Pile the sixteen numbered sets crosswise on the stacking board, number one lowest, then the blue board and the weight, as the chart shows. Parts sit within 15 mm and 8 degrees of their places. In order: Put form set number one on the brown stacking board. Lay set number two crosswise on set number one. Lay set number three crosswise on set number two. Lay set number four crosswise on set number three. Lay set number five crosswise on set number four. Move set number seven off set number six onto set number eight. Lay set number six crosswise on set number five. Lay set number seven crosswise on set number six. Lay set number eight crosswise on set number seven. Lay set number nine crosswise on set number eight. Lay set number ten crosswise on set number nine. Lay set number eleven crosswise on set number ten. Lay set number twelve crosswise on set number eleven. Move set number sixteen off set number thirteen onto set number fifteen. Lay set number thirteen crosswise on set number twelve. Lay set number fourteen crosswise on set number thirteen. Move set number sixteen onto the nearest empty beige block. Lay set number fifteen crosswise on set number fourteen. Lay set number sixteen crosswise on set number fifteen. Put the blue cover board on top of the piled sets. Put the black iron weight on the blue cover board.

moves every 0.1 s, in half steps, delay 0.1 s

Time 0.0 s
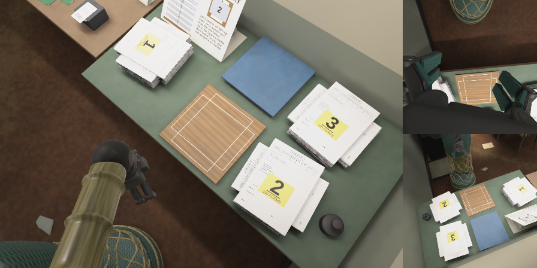C569 R441707293500600500457500590112e439599184

hold
B500500503
B500500510
B500500519
B500500529
R498500502 B500500539
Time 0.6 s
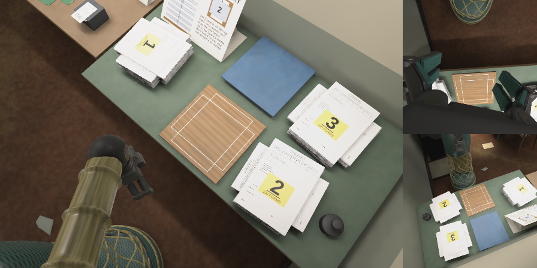C569 R438707297500600500453500589112e439599187

R498500502 B500500547
R498500502 B500500555
R498500502 B500500561
B500500567
B500500572
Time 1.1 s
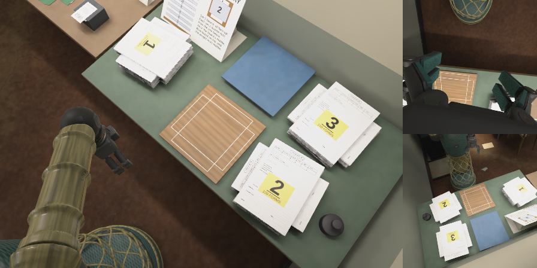C569 R417707316500600500437500577112e440599207

B500500576
R498500500 B500500579
B500500580
B500500580
B500500578
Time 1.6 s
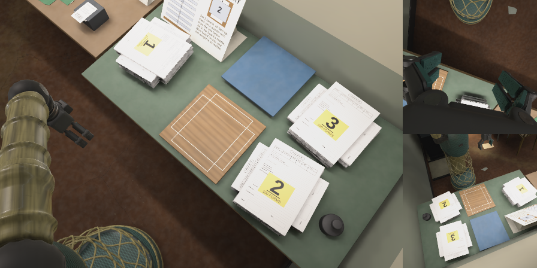C569 R380707335500600500417500555112e435599237

B500500576
B500500572
B500500567
B500500562
B500500555
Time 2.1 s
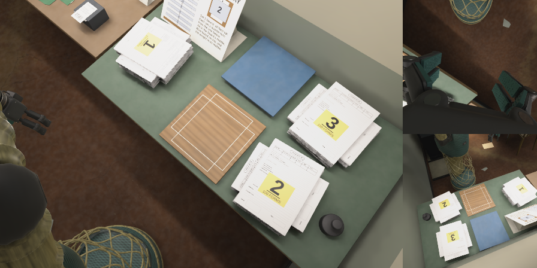C569 R343707342500600500405500531112e422599263

B500500547
B500500538
R502500500 B500500529
B500500520
R502498500 B500500510
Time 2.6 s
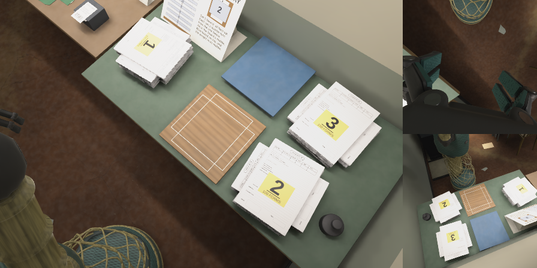C569 R322707341500600500401500516112e411599277

R502498500 B505500498
B517500484
B531499469
R504504508 B543498458
R506502504 B551498452
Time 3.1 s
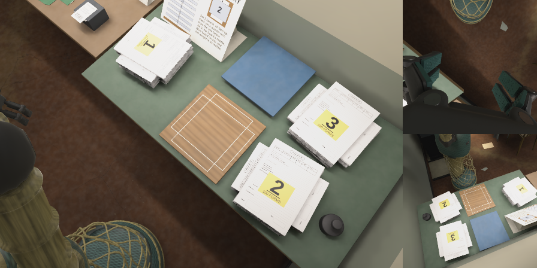C569 R328706348501600500402500520112e414599281

R504500500 B554498451
R500500500 B550498453
B540498462
B526499476
B512500491
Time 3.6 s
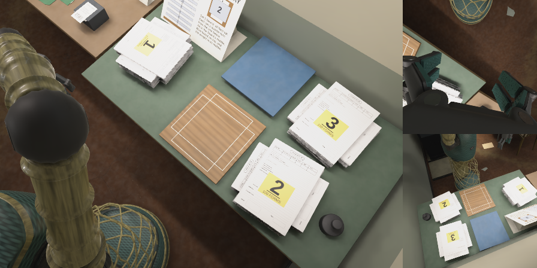C569 R362707375500600499407500537112e433599292

R492496494
hold
hold
hold
hold
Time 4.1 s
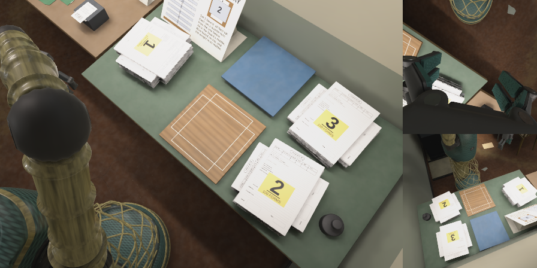C569 R363707376500600500407500538112e435599293

hold
R521498525505500512500
R545498550511500525485
R557504557514500533500e612546506
R555510553514500535466e619556508
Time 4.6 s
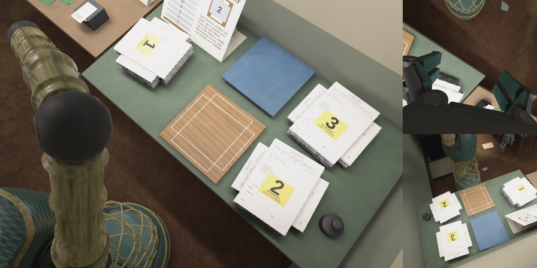C569 R369707383488599505408487537110e444602293

R545514550514504535500e610558504
R539516546516510533485e594556499
R538518542516518529500
R536516536513524525486
R530516532513528521500
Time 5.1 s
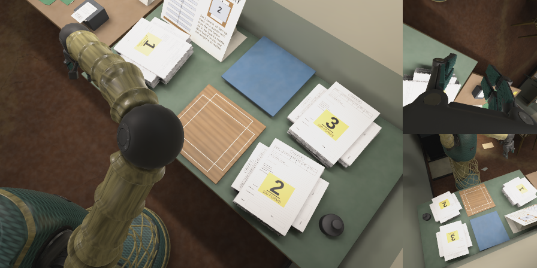C569 R381711395461590521421456542062e470616294

R526518531513532517487
R526516531513534515500
R528518531513534515488
R528518531513534513500
R528520529511536509489
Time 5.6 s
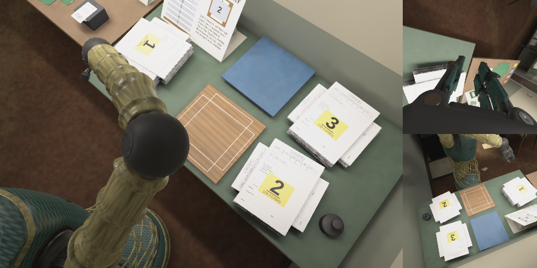C569 R389716404456579543444439556031e473616290

R526520529508538506500
R526520529506538504489
R528522529504538500500
R528520529502536498500
R517510517502524498500
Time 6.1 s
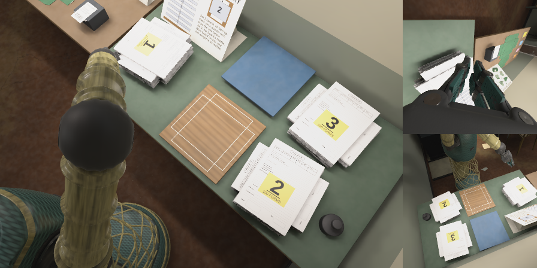C569 R397722412471575560468433567010e452604290

hold
hold
R502500500e484494499
Re484494501
hold
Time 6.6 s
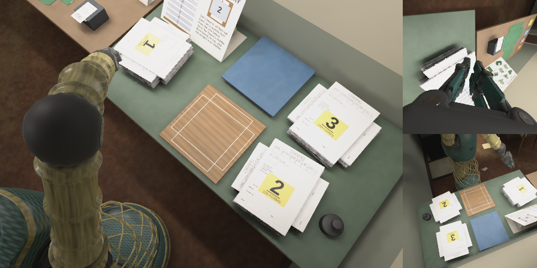C569 R398723413475574562473433569010e440600292

hold
Re492498498
hold
Re492498498
hold
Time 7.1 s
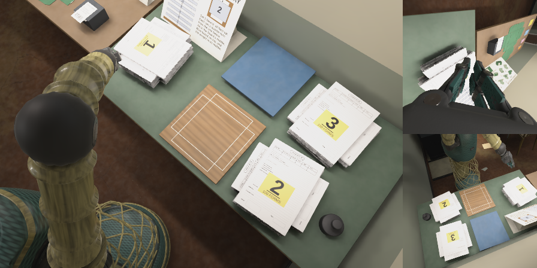C569 R398723413476574562473433569010e438599292

Re492496500
hold
Re490498501
hold
Re490496501
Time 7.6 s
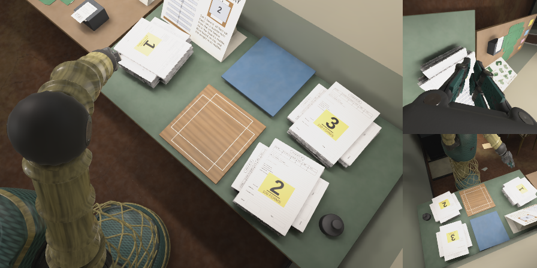C569 R398723413476574562473433569010e436599292

Re486496501
hold
Re486496499
Re478494499
Re476494499
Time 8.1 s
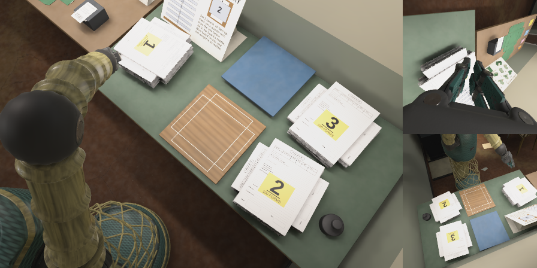C569 R398723413476574562473433569010e433598292

R498500500500502500490e472494500
R509508510500514500500e490502509
R523518521500528500500e523516521
R530524528500536500500e548528529
R530524528500538500500e550532533
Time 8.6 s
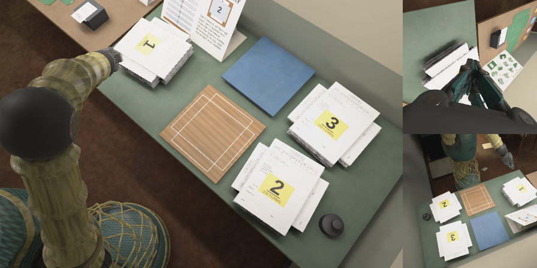C569 R401725416485574565483433572000e430598294

R527524527500538500500e532530534
R525524527500540500500e510526538
R528526531502540500500e490522541
R530528530502538500500e476520541
R530532530500538500500e466522544
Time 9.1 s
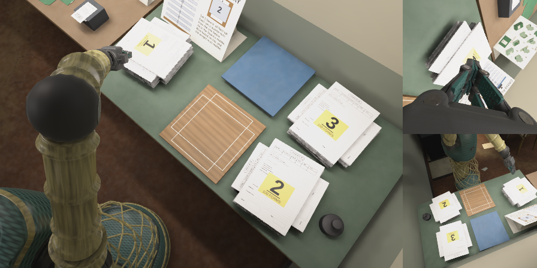C569 R409733424509574566510433574000e436605304

R530530532500538500500e464524546
R532534532500538498500
R534536534500538498500
R534540536502536500500
R534538536502530500500
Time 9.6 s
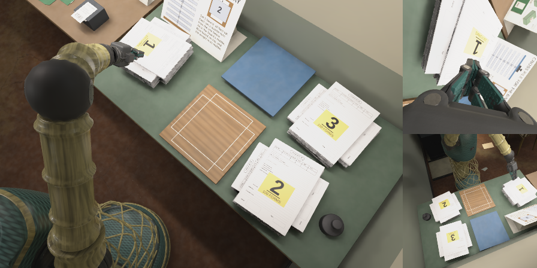C569 R419742433532575559535433566000e427613317

R530534530500518500500
R521528525500508500500
R513516515
hold
hold
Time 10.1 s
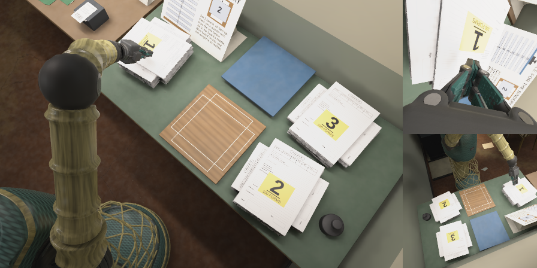C569 R425750440538575554543434561000e426621326

hold
R493518526502500498500
R485538555506500496500
R482550565506500496500
R481546559506500496500
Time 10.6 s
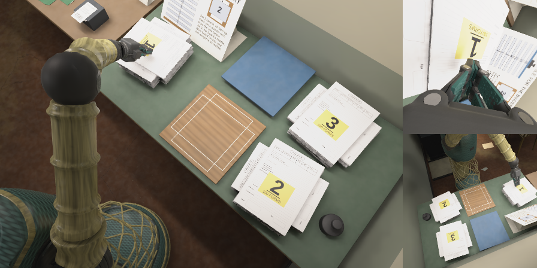C569 R423753445539573556542432560000e423626331

R490540535
R497534510
R498520500
hold
hold
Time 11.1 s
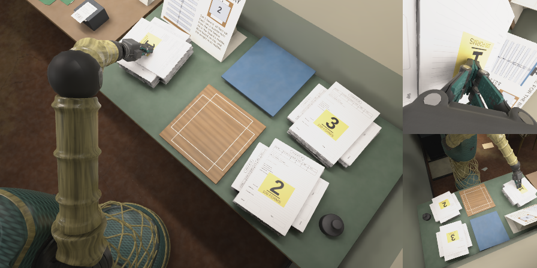C569 R421763454541571558541429558000e420636339

R494506492500500500500e488496499
R487506483
R472506461
R461506446
R456508436e489476483
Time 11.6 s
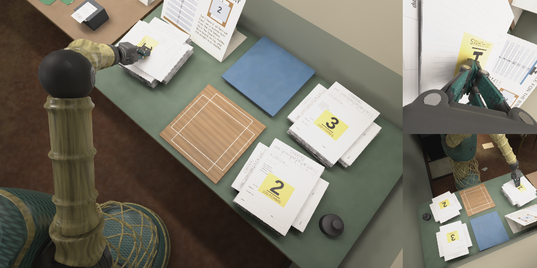C569 R418763450541570558540429557000e416633338

R456508436e519486485
R470508456e526494493
R485504477e512496495
R489490489
R485472487500500500520
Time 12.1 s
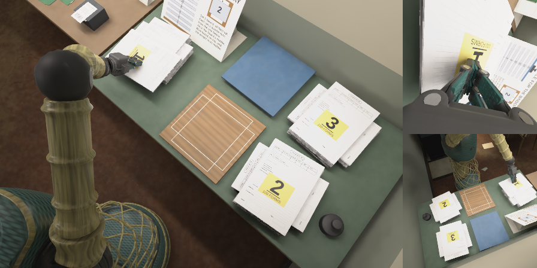C569 R409763437541570558540429557000e417629334

R472458471506500496500
R455456454512500491537
R443460447513500489500e469468474
R441464445515500489528e487478481
R447470449516502491500e487486489
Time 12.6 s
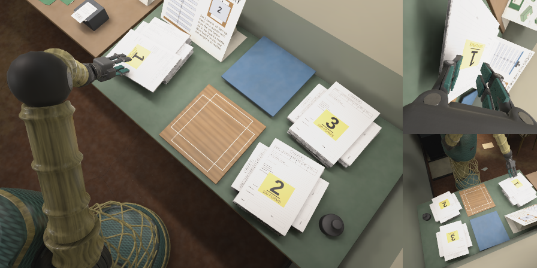C569 R400753428545563563536423552041e411621328

R453478454514502491500e500498498
R469488474508500494500e508504504
Re506504504
R500500502
hold
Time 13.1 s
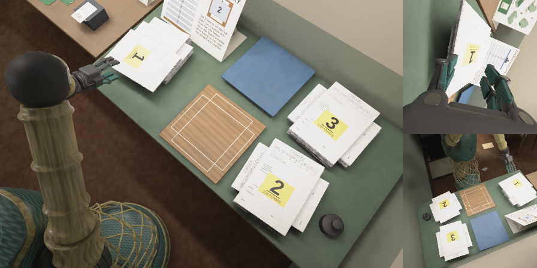C569 R390748419548554569531416544060e411619327

hold
hold
hold
hold
hold
R509536489510500493479e489526525
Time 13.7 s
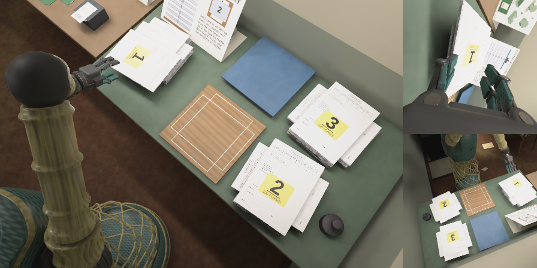C569 R390748419548554569531416544060e411619327

R519572479517498487471e507564558
R524578493515498489500e515574561
R529560512512500493500e531566550
R527540525506500496500e550560539
R526526533e543544526
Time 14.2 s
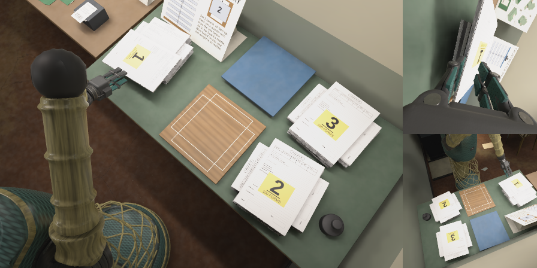C569 R395762418551543574525410535031e414633338

R524520533
R517514523
R507506512
hold
hold
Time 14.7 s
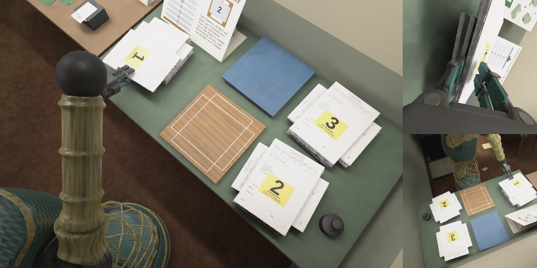C569 R401767425552542574524409535031e421640342

R500498500500500500469
hold
hold
R500500498
R500500498500500500500
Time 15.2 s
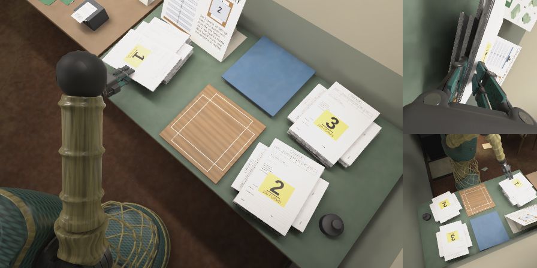C569 R401767425552542575524409534021e421640342

R498490498504500498500
R498476498508500496500
R498464496512500493500
R496456494513500489500
R496454494517500489500e496494496
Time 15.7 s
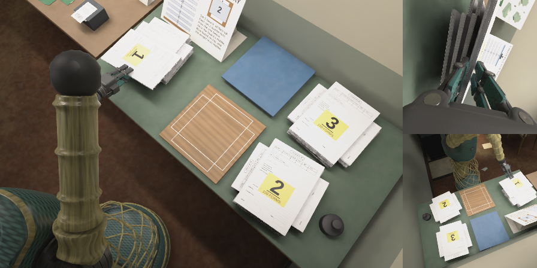C569 R401762425554532578518405527015e417639342

R494456492519500489500e516506503
R496458492513500489500e510498497
R496458494512500491500
R496470494
hold
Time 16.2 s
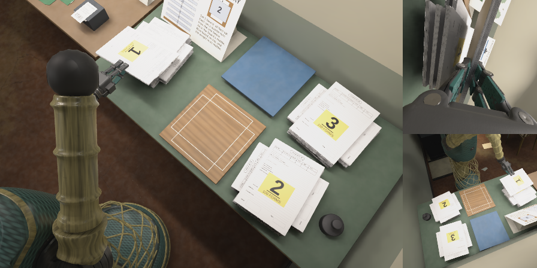C569 R399751423556516581509401513011e416637341

R502498500504500498500
hold
R502494496504502496500
R523490481504514498500
R550488465502528500500
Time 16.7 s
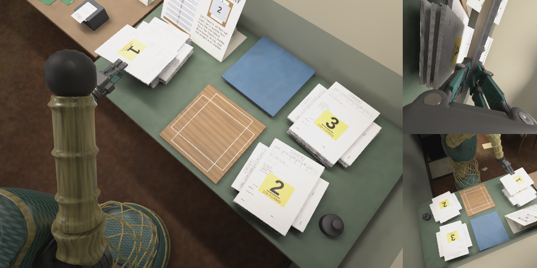C569 R399749422557515581508401512011e416637340

R562486461500534500500
R560486463500534500500
R554490465502534500500
R552492467502534500500
R552494469500534502500
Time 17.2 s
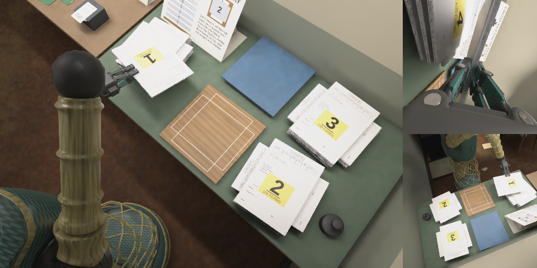C569 R413747413577517562513401511011e422636339

R552494469500536502500
R550494469502536500500e518506501
R549496471502534500500e510504501
R549498473500534500500e488494499
R549498473500534500500e484492499
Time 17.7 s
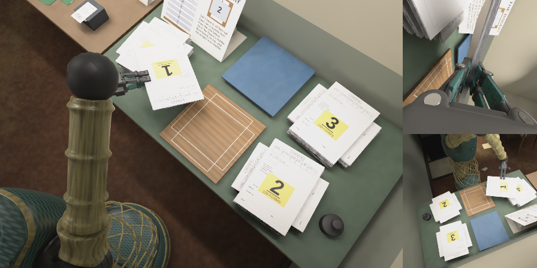C569 R428746404593521529521402505011e429638339

R547498471502534500500e488496501
R547498471502536500500e478492499
R549498473500536500500e488498501
R547498473500534500500e508506502
R549502471502534500500e496502502
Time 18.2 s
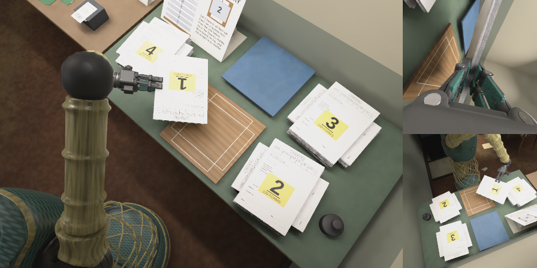C569 R441746397597525498525403499011e427636338

R551504471502534500500e492502504
R549504471500534500500e512510505
R551506471500534500500e508512506
R556510471502534500500e498510506
R556512469502534500500e514514507
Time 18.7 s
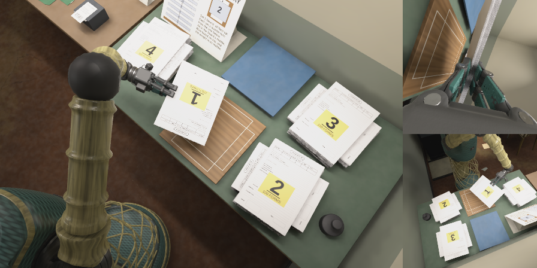C569 R456748389588529463526404488011e430638338

R556516467500534500500e525520509
R560522467500532500500e511520511
R556524471500524498500e509518510
R545522476500514498500e516518505
R523514485
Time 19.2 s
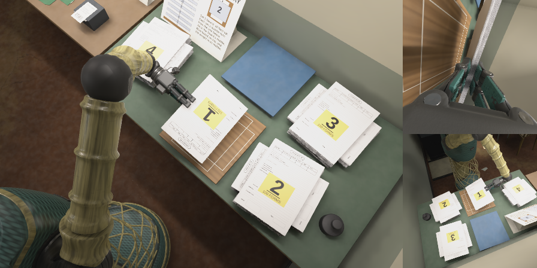C569 R472754380572532438523405478011e436642340

R508502494
hold
R496496500496500496500
hold
R500498500
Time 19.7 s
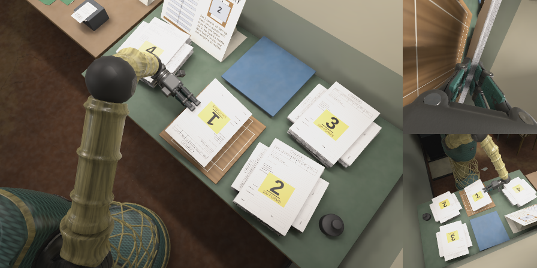C569 R475756378570532436523405478011e438643340

hold
R498496500496500498500
R506512496
R521538487
R523550485498498496500
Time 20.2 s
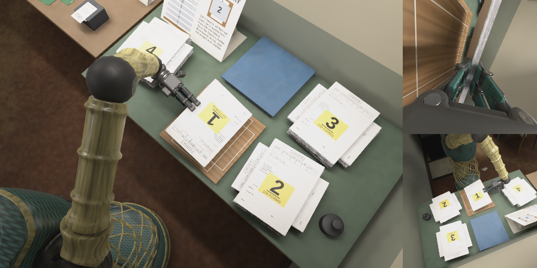C569 R475757378570531436523405479011e438644340

R512542491
R500530498
R496522500
R496522502502500504512
R496522502511500511500
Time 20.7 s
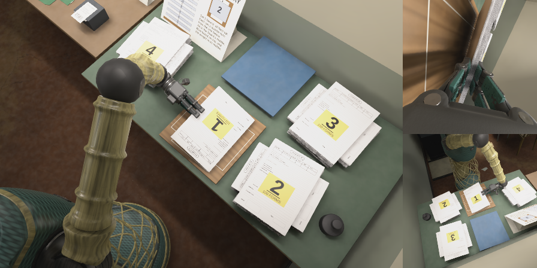C569 R478768376571531437523405479011e440651344

R496522502515500515519
R498522500515500517500
R498524500515500517508
R500524498515500517500
R498518500513500513500
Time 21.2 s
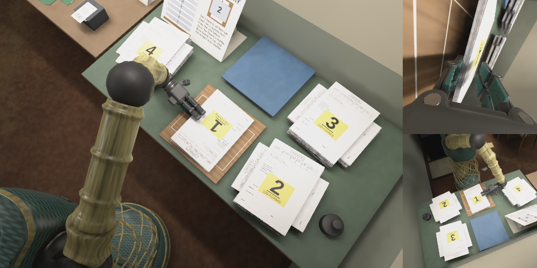C569 R478774376566546441534411470038e448650340

R492506504
R487500511
R485498513
R487498513
R487498511
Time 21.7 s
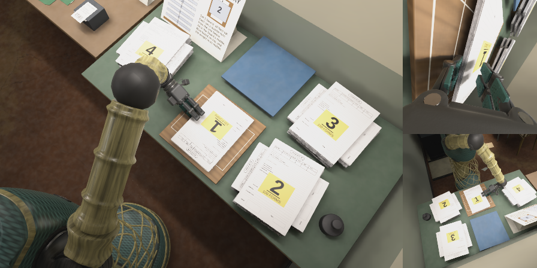C569 R476777378562554444541416464042e450649339

R479496517
R467492528
R462478534500500500518
R462462532
R473460521
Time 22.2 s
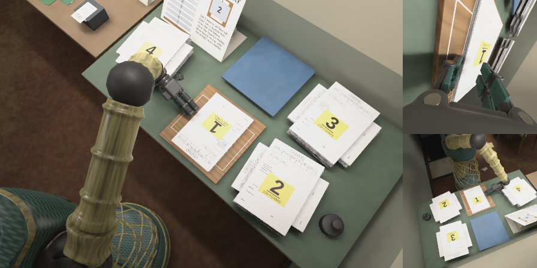C569 R469775384562554444541416464044e446650341

R489478511
hold
hold
hold
R498498498
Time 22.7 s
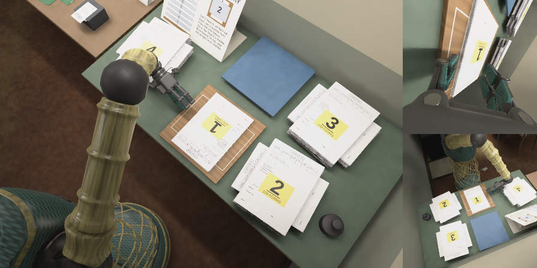C569 R466770387562555444541416464060e444648341

hold
hold
R517482475502500500500
R537460448502498502491
R550450429504498506500
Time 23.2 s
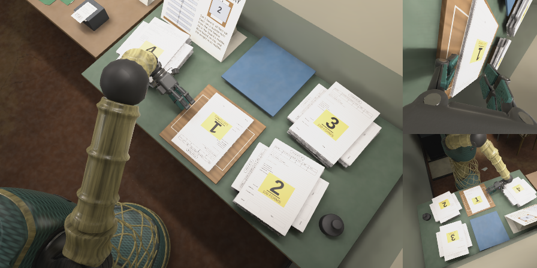C569 R467769385562554444540416463060e445646339

R556454423504498506479
R560462423504498506500
R562466421504498506487
R564468416506496506500
R564470416506496506487
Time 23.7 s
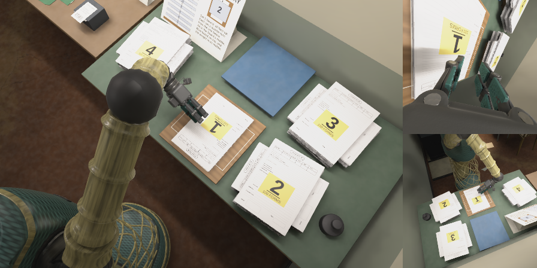C569 R482757365561560448546420461028e458629319

R564474418504498508500
R564478418504498508491
R566480416504496506500
R566482416504496506495
R566486418504498506500
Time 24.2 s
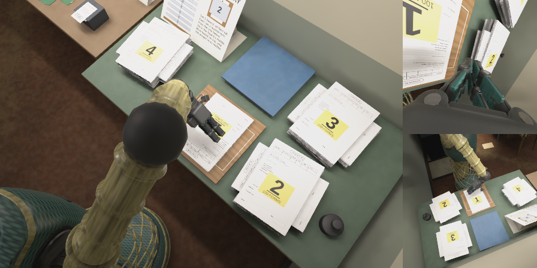C569 R500751341559567454552426458004e473618293

R566490418504498506500
R568494418502496506500
R568496416502498504500
R564502420504498504500
R562506427
